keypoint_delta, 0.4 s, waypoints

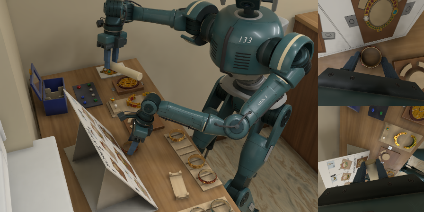R -186 734 1240, -12 98 -17, 59 21 78, 29. L -113 991 1073, -38 92 -2, -1 2 100, 63. Base. Camera 1007, 0 60 80, 100 1 0

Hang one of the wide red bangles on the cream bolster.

R500500500517506522483494478 L500491500500500489500501511 B500500500
